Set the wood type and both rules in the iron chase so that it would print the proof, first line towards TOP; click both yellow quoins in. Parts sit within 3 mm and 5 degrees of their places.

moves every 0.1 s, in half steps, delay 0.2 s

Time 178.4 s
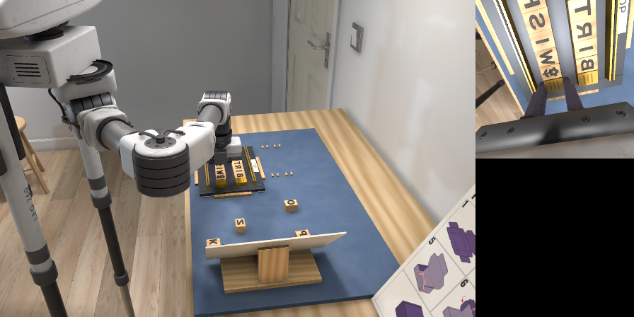C530 R485663492501600500599499512029e466595404

hold
hold
R500518500
R500512500
R500504500
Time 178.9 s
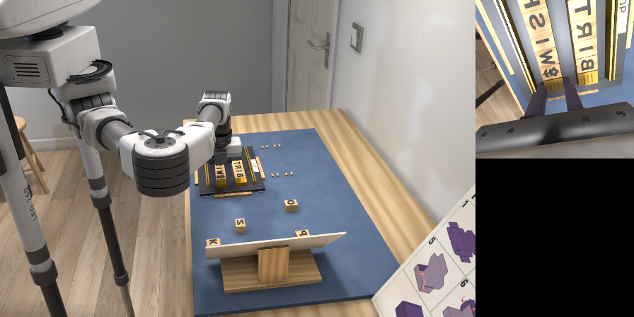C530 R485663492501600500599499512029e466595404

R500500500
R500498500
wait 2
R500500500
R500500500500500500510
R500500500500500500507
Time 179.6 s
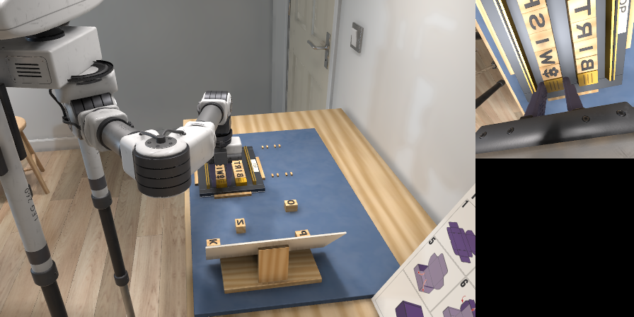C530 R485663492501600500599499512029e466595404

hold
hold
hold
hold
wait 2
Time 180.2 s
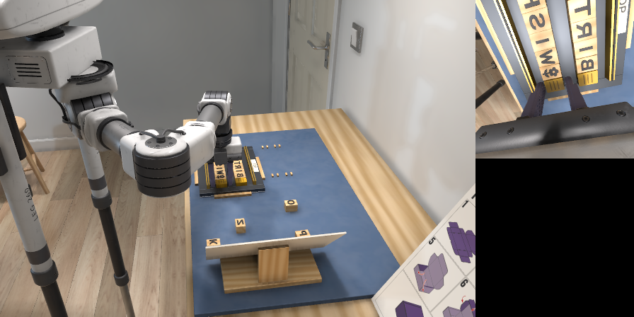C530 R485663492501600500599499512036e466595404

R500492500
R500478500
R500462500
R500448500500500500529
R500434500
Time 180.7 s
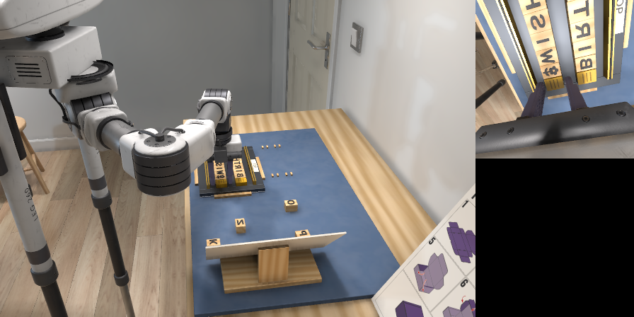C530 R485660492501600500599499512036e466592404

R500422500500500500540
R500418500500498500540
R500420500500498500540e494470502
R500432500501500502540
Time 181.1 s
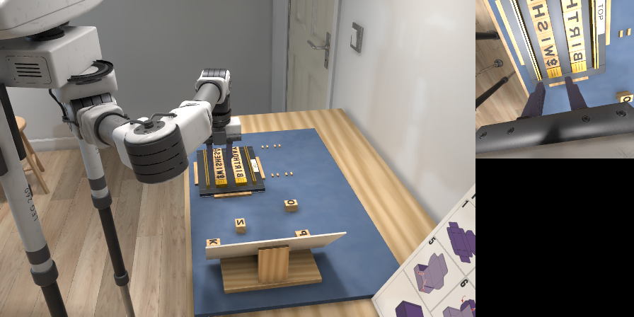C530 R485644492501600500599499512040e464584404

R500448500501500502540
R500472500498500501535
hold
R500500500500500500500
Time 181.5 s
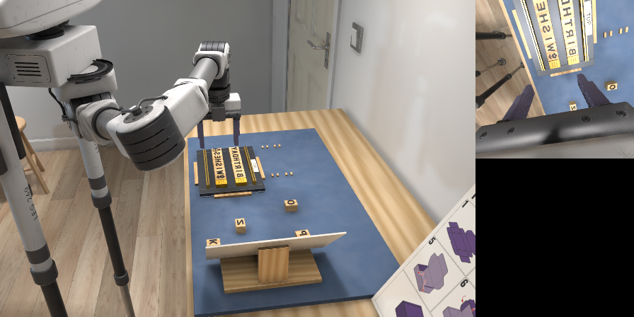C530 R485631492500600500599500512090e463580405

hold
hold
hold
hold
